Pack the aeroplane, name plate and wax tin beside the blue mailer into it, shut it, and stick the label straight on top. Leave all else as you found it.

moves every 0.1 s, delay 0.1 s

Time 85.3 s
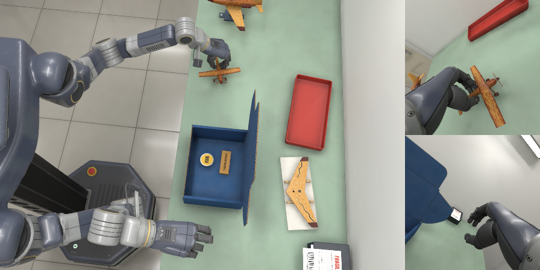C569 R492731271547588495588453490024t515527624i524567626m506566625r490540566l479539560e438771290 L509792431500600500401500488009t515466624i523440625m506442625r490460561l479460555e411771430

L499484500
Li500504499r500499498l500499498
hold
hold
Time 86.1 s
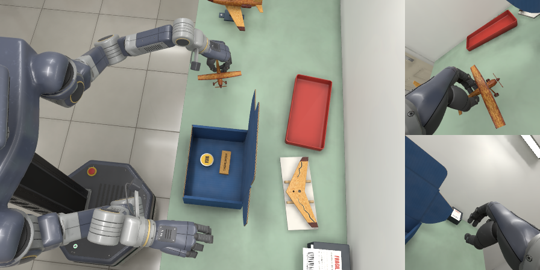C569 R492731271547588495588453490024t515527624i524567626m506566625r490540566l479539560e438771290 L509782418502600500400502491009t515466624i524441625m506442625r490458558l478459552e414768431

L496480449500503498500
L496481449500503498500
L497481449500504498500e523492495
L497481448500504498500e525489495
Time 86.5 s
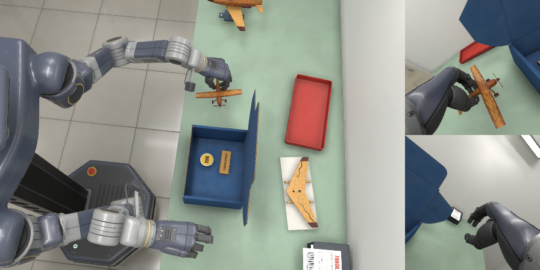C569 R492731271547588495588453490024t515527624i524567626m506566625r490540566l479539560e438771290 L508774396506600500400506496009t515466624i524441625m506442625r490458558l478459552e421767429

L496484448500503497500e527491490
L496488448500503497500e527493486
L496493447499504498500e528494483
L496496446499504498500e528495480
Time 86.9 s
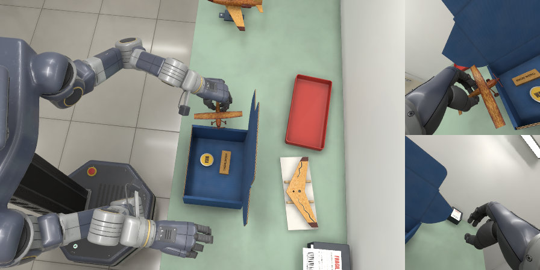C569 R492731271547588495588453490024t515527624i524567626m506566625r490540566l479539560e438771290 L507768373510599500401510501009t515466624i524441625m506442625r490458558l478459552e433763425

L496498446500503497500e528495477
L497499446500503497500e528494474
L496500446500503498500e527495471
L496501447500504498500e525494469
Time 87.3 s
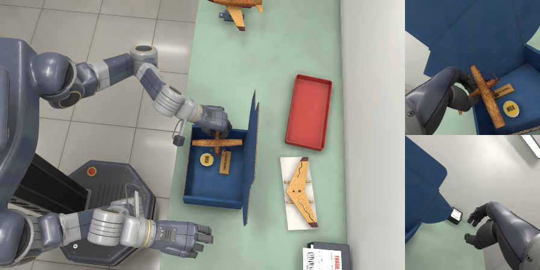C569 R492731270547588495588453490024t515527624i524567626m506566625r490540566l479539560e438771291 L506767349514599499401514506009t515466624i524441625m506442625r490458558l478459552e445761415

L497506452500503500500e521496470
L498513460500502502500e515499473
L499523471500502505500
L499532481501502508500
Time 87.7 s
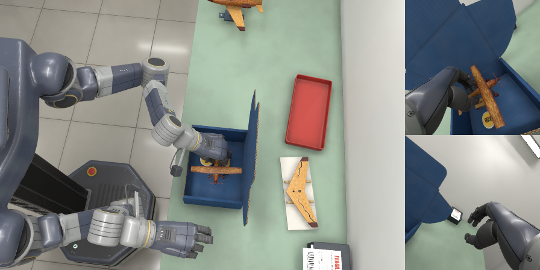C569 R492731270547588495588453490024t515527624i524567626m506566625r490540566l479539560e438771290 L505772329512599499401512510009t515466624i524441625m506442625r490458558l478459552e455759402

L499538491501501508500
L500539497500500506500
L500534500500500504500e491513502
L499527501t500494498i499503499m500502499r500499500e493509503
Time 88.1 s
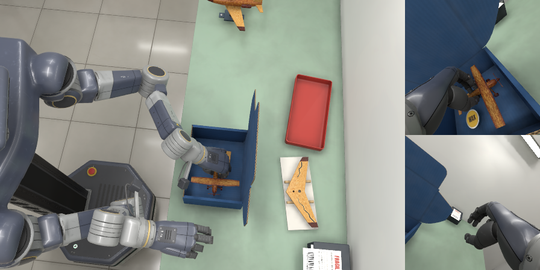C569 R492731270547588495588453490024t515527624i524567626m506566625r490540566l479539560e438771290 L505789326501600500401501511009t515466624i524441625m506442625r490458558l478459552e453765397

L499520501t500498500i500501500m500501500r500499500
L499514500t500501500i500499500m500499500r500501500
L499507500t500502500i500498500m500498500r500501500
Lt500503500i500496500m500497500
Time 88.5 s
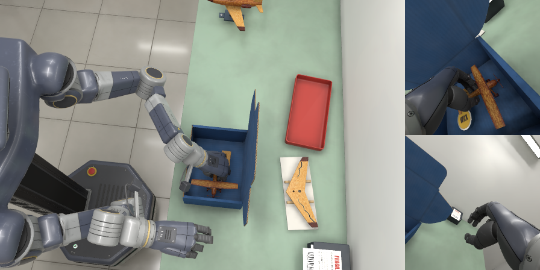C569 R492731270547588495588453490024t515527624i524567626m506566625r490540566l479539560e438771291 L505797326500600500401500511012t515467625i524440625m506441625r490459558l478459552e450769399

Lt500504500i500495500m500496500
Lt500506500i500495500m500493500r500500502l500500502
Li500496500l500500503
Lr500501506l500501504
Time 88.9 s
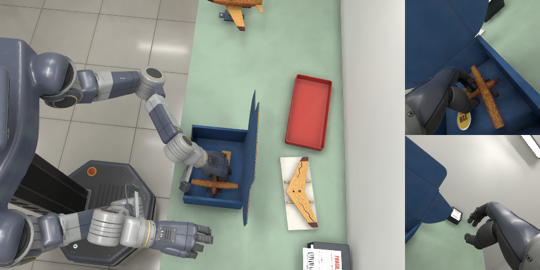C569 R492731270547588495588453490024t515527624i524567626m506566625r490540566l479539560e438771290 L505797326500600500401500511022t514472625i524434625m506435625r490459559l478459553e449769399

R501498503 L499497499l501502505
R510489518500500501500 L499484500500500499500t501500500r500500504
R520480533500500502500 L499470500500500497500r500500502l501501503
R524476540500500502500 L498462501499500495500r500500502e510485501
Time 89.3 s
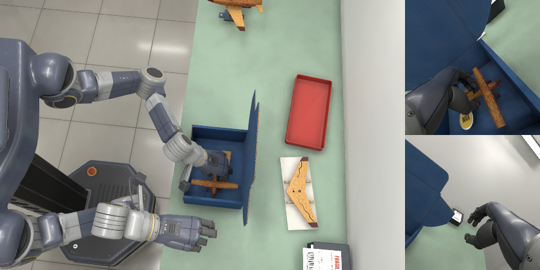C569 R495728276546589495588454490024t515527624i524567626m506566625r490540566l479539560e439769292 L505792326501600500401501511026t515474624i524433625m506433625r490460564l479461558e450768398

R524475542500500502500 L498459503498499493500t500497500i500503500m500503500e508485503
R524476542500500502500 L498463506495497491500t500495499i499502499m500502499e502492507
R525478541501499501500 L498470510493495491500t500497500i500503500m500502500
R526481541501499501500 L499481516490493493500t500497500m500501500
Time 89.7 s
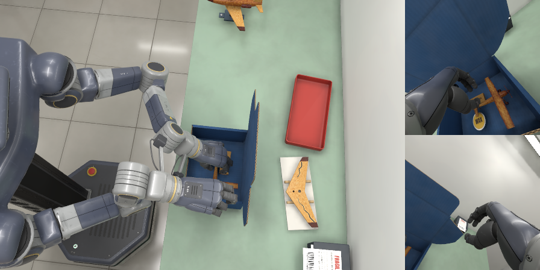C569 R506717294542591495590458490024t515527624i524567626m506566625r490540566l479539560e443757300 L505776328513599495401514508020t515471624i523435625m506435625r490460566l479461559e453763400

R526483543500500501500 L500490520487491496500t500501500
R526486544500500501500 L500496524486490498500t500501500
R526488544501499502500 L500499525485490499500
R527488543 L501500524485490499500e471520512
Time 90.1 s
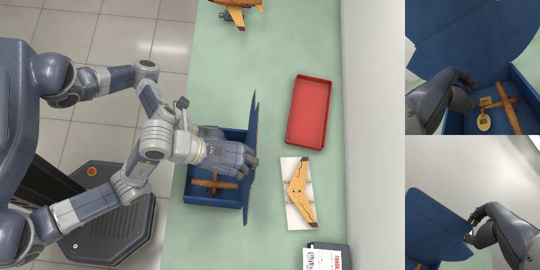C569 R519710314539592495591460490024t515527624i524567626m506566625r490540566l479539560e444745306 L506772337521595478402519491020t515471624i524436625m506436625r490460566l479461559e445769406

R525489541501500501500 L500500523485490499500e471519509
R517493528 L500501524485490499500e470520505
R508497513 L500501524485489499500e470520502
R502498503 L500500523485489499500
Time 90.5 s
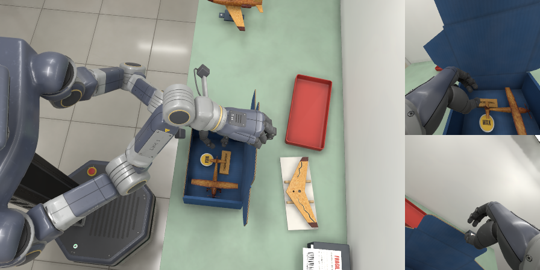C569 R528707329537593495592463490024t515527624i524567626m506566625r490540566l479539560e444732310 L507772347527587460406516471020t515471624i524436625m506436625r490460566l479461559e432778410

L500500523485490498500
L500501524485490499500
L500501524485490499500
L500501523485490499500
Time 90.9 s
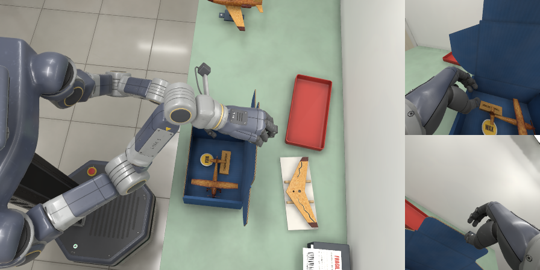C569 R528707330538593496592462490024t515527624i524567626m506566625r490540566l479539560e444731311 L507772358536576445412508453020t515471624i524436625m506436625r490460566l479461559e418787408

L500500522486490499500
L499500514491493499500e487506494
L499500506496497500500
L499500502499499500500
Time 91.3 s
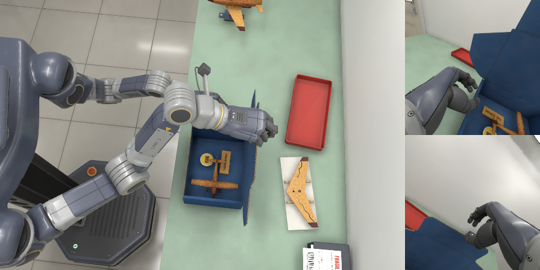C569 R528707330538593496592462490024t515527624i524567626m506566625r490540566l479539560e444731311 L508772365544565438418500442020t515471624i524436625m506436625r490460566l479461559e409792404

hold
hold
L499499499500500500500
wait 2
R499510499 L499505499
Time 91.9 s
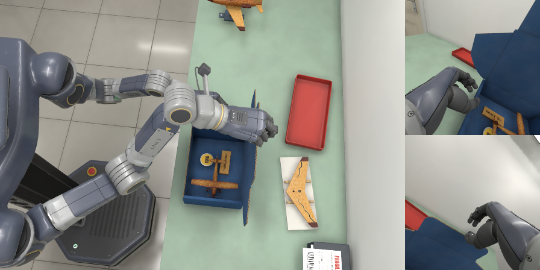C569 R528707330538593496592462490024t515527624i524567626m506566625r490540566l479539560e444731311 L508772366545564438419500442020t515471624i524436625m506436625r490460566l479461559e408792404

R499520499t500505500i500495500m500496500 L499511499
R499523499m500495500 L499512499
R499519499t500505500i500494500m500495500 L499509499
R498511499t500505500i500494500m500495500 L499507499
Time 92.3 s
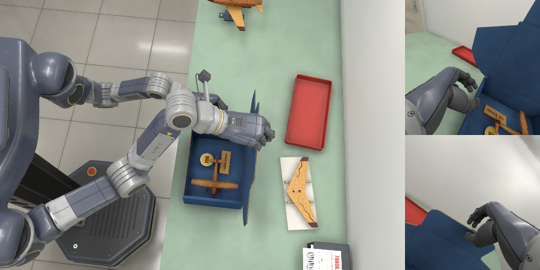C569 R529715330538593496592462490016t515531625i524562626m506562626r490540566l479539560e443738310 L508777366545564438419500442020t515471624i524436625m506436625r490460566l479461559e405794401

Rt500505500i500494500m500495500 L499507499
Rt500505500i500494500m500495500
Rt500505500i500494500m500494500
R500500499t500505500i500494500m500494500 Lt498500500
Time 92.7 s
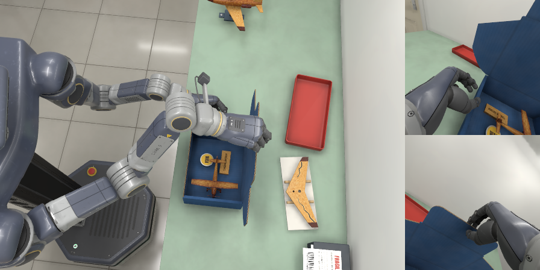C569 R528717330538593496592462490004t515537625i524556626m506556626r490540566l479539560e443740310 L508779366545564438419500442019t517471624i524436625m506436625r490460566l479461559e403795398

R498500499i500497500 Lt497500500
R488501500499500496500t501509497i498495498m500497498l500500499 L499501499
R479503501499500491500t502517493i497490495m500494495r500500497l500500497
R476505502499500487500t503525489i497488494m499491494 Lt496500500
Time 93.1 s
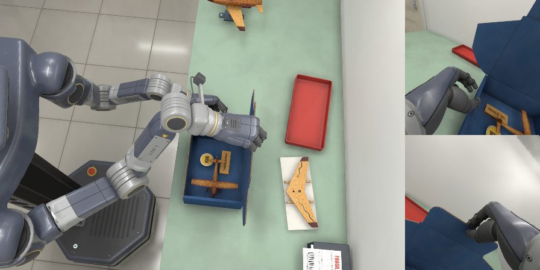C569 R525717330542591495590458490000t515537625i524553626m506553626r490540566l479539559e442743310 L508779366545564438419500442019t517470624i524436625m506436625r490460566l479461559e403795398

R478506501498500485500t503523490r500500497l501500497
R481507501498500484500t502523490i497488495m499488494r500500497l501500498 L500501499t495501500
R483509501498501483500t502521491i496487495l501501498
R485512501498500482500r500500497l500500498
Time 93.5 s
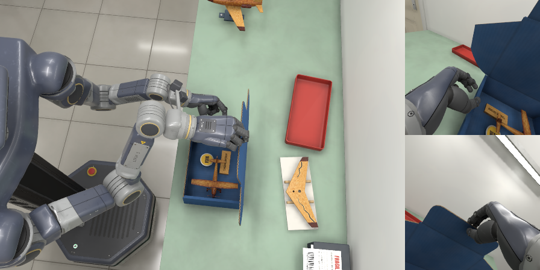C569 R517718331562578493578438491000t516541624i525553626m507554625r490540562l479540556e436759308 L508779366545564437419500442019t517470624i524436625m506436625r490460566l479461559e403795398

R487515501498500482500 Lt495501500
R488519501497500483500i495485494r500501497l500500498
R490524500497501483500 Lt494502500
R492528500498501483500
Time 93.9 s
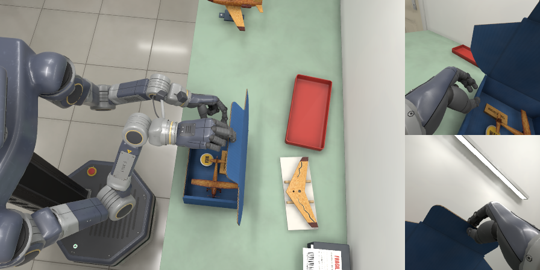C569 R511722332582557491557418493000t516542623i525554626m508554625r490540558l479540553e428775301 L508779366545564438419500442019t516470624i524436625m506436625r490460566l479461559e404795398

R494529499498500483500t502519492r500501498l500501498 Lt494502501
R496528499497500482500
R497528499497501482500
R500528499498500484500t503522491m498489495r499502499l500501499 Lt494502500
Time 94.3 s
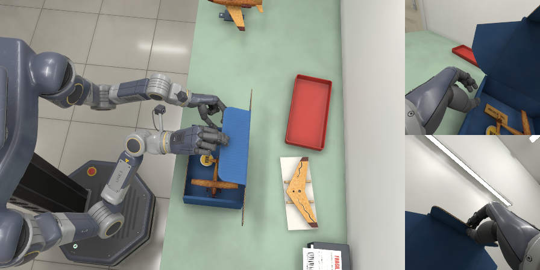C569 R508732332594532489532405496000t516540624i524553626m507553625r490541556l478541551e417789289 L508778366545564437419500442019t516470625i524436625m506436625r490460566l479461559e404795399

R503526499498500485500 Lt493502499
R506524498498500486500
R507522498499500487500
R509521498499500489500
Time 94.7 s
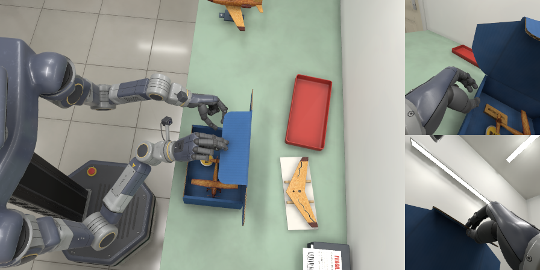C569 R509740332599508489508400499000t516538625i524552626m507553625r490543556l478542550e412793280 L508778366545564437419500442019t515470624i524436625m506436625r490460566l479461559e404795399

R509518498499500492500t502519493i497491496m499492496
R503503499500500502500t501507498i499497499m499497499
R497488499501501512500t500499500i500501500m500499500
R495479499501501517500t500498500i500501500m500501500 Lt493502500
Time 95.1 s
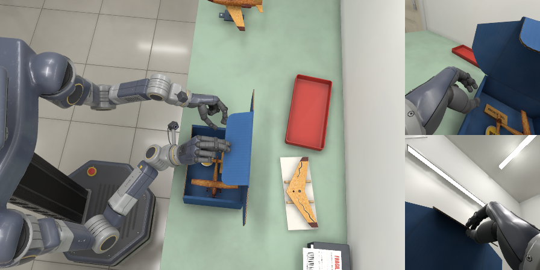C569 R510742332599502489502400499001t516538625i524554626m507554625r490543556l478542550e413793278 L508778366545564437419500442019t515471624i524436625m506436625r490460566l479461559e404795399

R496474499502500517500t500497500i500502500m500503500
R498472499502500517500t500496500i500504500m500504500 L499500499
R500473499502500517500t500490500i501514499m500513500r500498504l500498504 L499497499
R499474500502500517500t500492499i500513498m500510499r500499504l500499503 L499492500
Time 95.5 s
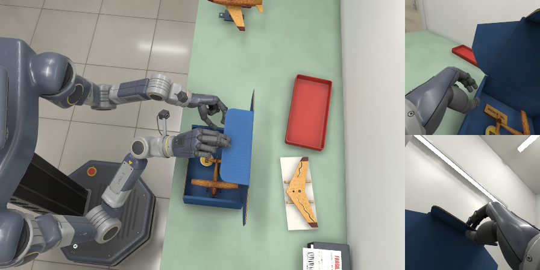C569 R509732332595528489527404496009t516534625i525558626m507558625r490543556l478542551e415791286 L508778366545564438419500442019t514471624i524436625m506436625r490460566l479461559e404795399

R495474499502500516500i499508499m500507500r500498507l501498506 L499486500t495505500i500497500m500497500
R491475495502499514500i499501500m499501500l501499503 L501478502500502500500t499504500
R489478489504498513500i499499500m499501500r500500504e510484520 L505472506499505500500t504502500e521482527
R489484480507497512500r500500502l500500502 L509467511499508499500t506499500e524475533
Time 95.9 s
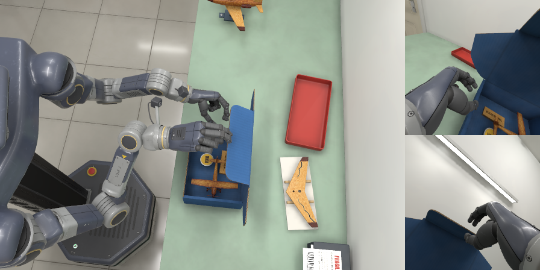C569 R507722330587549492549413493025t516527624i524567625m506567625r490540563l478539556e422783296 L509771367543564436417499444027t509475624i524434625m506433625r490460566l479461559e409793403

R490490472510496511500r500500502 L513462515498510499500
R493494464512495510500r500500502 L517458519497513499500
R495497457513494510500l501500502 L520456522497515499500
R496499455514494510500r500500501 L520456523497515499500
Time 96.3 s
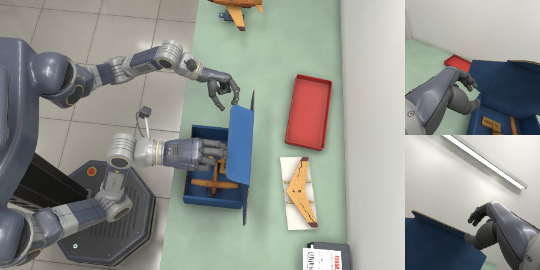C569 R503719318577564507564425484025t516527624i523567625m506567625r490541565l478539558e425779300 L515754374532562428409499459026t514474624i524433625m506433625r490460566l479461559e420780418

R496499456514495510500 L520459522496515499500
R495499456514495510500 L521469520496516498500
R495499456514494510500 L522483516496516498500
R497500457514494511500 L524503512496515499500
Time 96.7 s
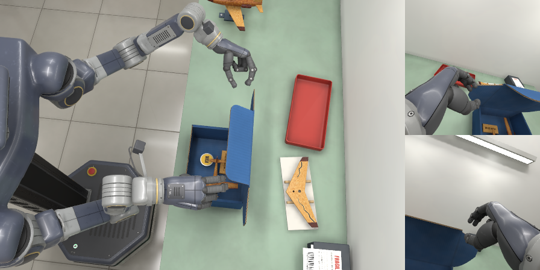C569 R501719299565571528576440476025t516527624i523567625m506567625r490541566l479539560e431775297 L525738384514557419402499482026t514474624i524433625m506433625r490460566l479461559e432764425

R499502458514494511500 L524519509497514499500
R502506463515494510500 L518522505498510499500
R506511469515494510500 L511517502499506499500
R513519475514494510500 L504508501500503499500
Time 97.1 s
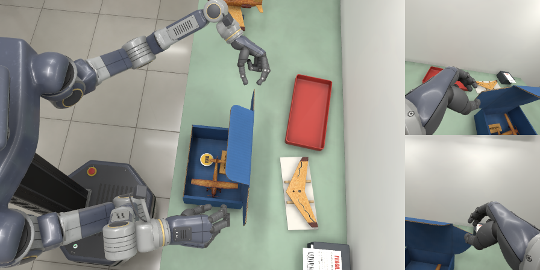C569 R502721283550572549587459472025t516527624i523567625m506567625r490541566l479539560e440767292 L534745387499553415400499501026t514474624i524433625m506433625r490460566l479461559e440758422

R519525481514494510500
R522530485514495510500
R524532487514495510500 L499500499
R525533488514495510500e504497493
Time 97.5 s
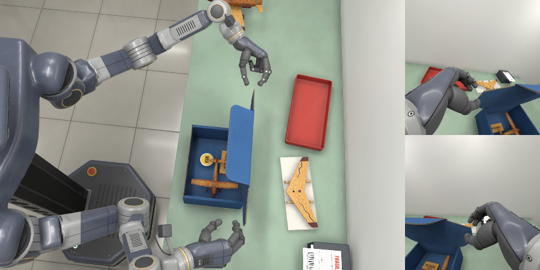C569 R510732276533565568594479474025t516527624i523567625m506567625r490541566l479539560e443765288 L534746388498553415400500503026t514474624i524433625m506433625r490460566l479461559e442758421

R525532488513495510500 Le499498502
R521526490511495508500
R515519492509497506500
R507511496
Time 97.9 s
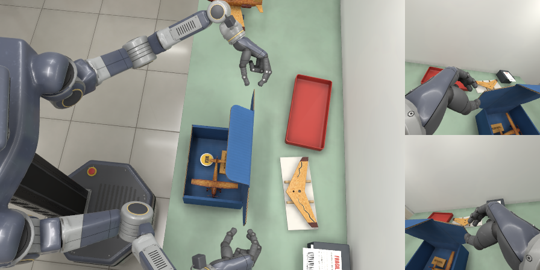C569 R520745272518554582598498480025t516527624i523567625m506567625r490541566l479539560e445764284 L534747387498553415400500503026t514474624i524433625m506433625r490460566l479461559e441757422

R501503499501500501500
hold
hold
hold
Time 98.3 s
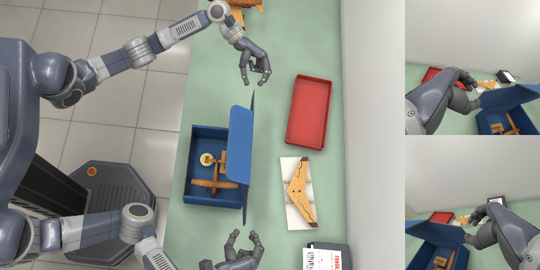C569 R521747272517553583598500480025t516527624i523567625m506567625r490541566l479539560e446764282 L534746388498553415400500503026t514474624i524433625m506433625r490460566l479461559e441757422

R499499498e497507490
Re494515480
Re493516477
Re492515477
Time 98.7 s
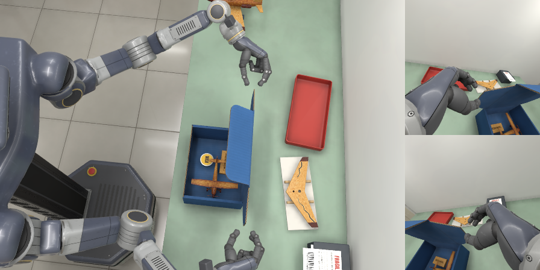C569 R521746272517553583598500480025t516527624i523567625m506567625r490541566l479539560e444767278 L534747387498553415400500503026t514474624i524433625m506433625r490460566l479461559e441757422

Re492513476
Re492511476
Re492510476
Re492508475
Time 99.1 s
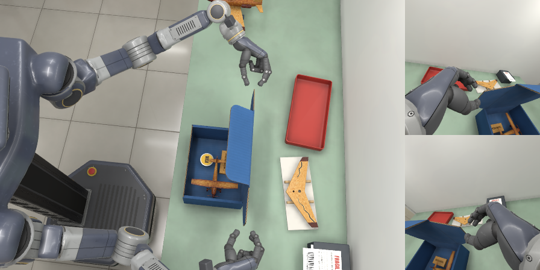C569 R521747272517553583598500480025t516527624i523567625m506567625r490541566l479539560e441773268 L534747387498553415400500503026t514474624i524433625m506433625r490460566l479461559e441757422

Re492506478
hold
hold
hold
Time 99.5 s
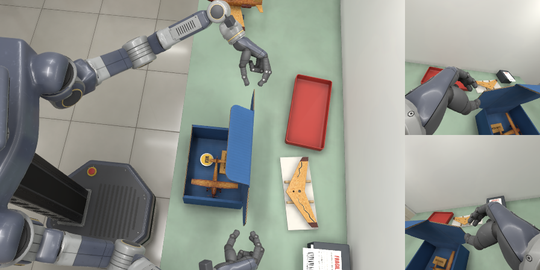C569 R521747272517553583598500480025t516527624i523567625m506567625r490541566l479539560e438775259 L534746387498553415400500503026t514474624i524433625m506433625r490460566l479461559e441757422

R500499509 L498499489
R501499516 L497499479
R501500517 L496499477500500500500
R501500515t499503500i500497500m500497500 L497499481t501495500i500504500m500504500
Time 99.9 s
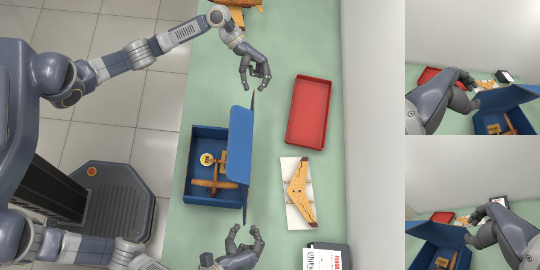C569 R522746276517553583598500480025t516527624i523567625m506567625r490541566l479539560e438776261 L534746382498553415400500503026t514474624i524433625m506433625r490460566l479461559e441759421

R501499514t499504500m500496500 L497499487i500505500m500505500
R501499512i500497500 L498499492t500495500i500505500
R500499508t500504500i500496500m500496500 L498500496t500496500i500506500m500505500
Rm500496500 Lt500496500i500505500m500505500
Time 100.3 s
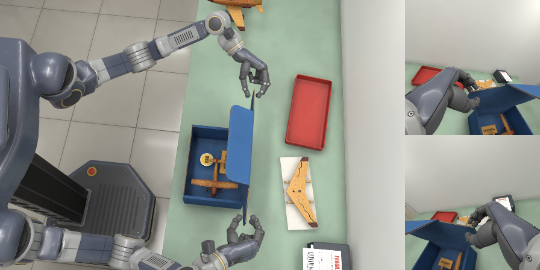C569 R523747283517553583598500480018t515530624i523564625m506564625r490541566l479539560e438776264 L533747377498553415400500502016t515469624i524438626m506438625r490460566l479461559e441761419

Rt500503500i500496500m500496500 L499499499t500496500i500506500m500505500
Rt500503500i500496500m500496500 Lt500496500i500506500m500505500
Rt500503500i500496500m500496500 Lt500495500i500506500m500505500
R497500499500501500500t500504500i500496500m500496500 L497499500500499500500t500495500i499505500m500505500
